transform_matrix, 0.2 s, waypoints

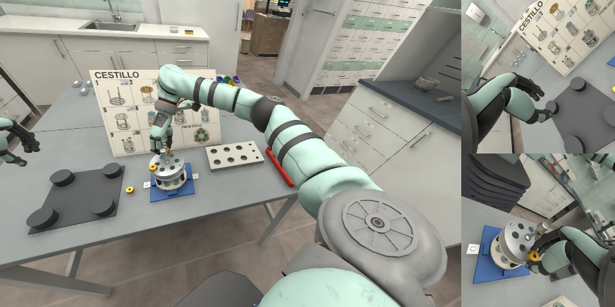R 543 -137 115, 0 1 -100, -50 86 1, 17, tips 13 24 105, 21 54 105, 5 53 105. L 587 136 202, 0 0 -100, -94 34 0, 28, tips 13 -19 105, 20 -59 106, 5 -60 106. Base. Camera 142 -52 495, 52 -47 -71, -60 -79 9
right matrix: -0.864 -0.503 -0.004 0.543 -0.503 0.864 0.006 -0.137 0.000 0.007 -1.000 0.115; gripper: 0.017; thumb: 0.013 0.024 0.105; index: 0.021 0.054 0.105; middle: 0.005 0.053 0.105
left matrix: -0.338 -0.941 -0.002 0.587 -0.941 0.338 -0.004 0.136 0.005 0.001 -1.000 0.202; gripper: 0.028; thumb: 0.013 -0.019 0.105; index: 0.020 -0.059 0.106; middle: 0.005 -0.060 0.106
base: 0.000 0.000 0.000

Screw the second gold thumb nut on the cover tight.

right matrix: -0.944 -0.329 0.003 0.543 -0.329 0.944 0.000 -0.137 -0.003 -0.001 -1.000 0.115; gripper: 0.001; thumb: 0.014 0.032 0.103; index: 0.020 0.052 0.104; middle: 0.005 0.051 0.104
left matrix: -0.338 -0.941 -0.002 0.588 -0.941 0.338 -0.004 0.136 0.004 0.001 -1.000 0.202; middle: 0.005 -0.060 0.105
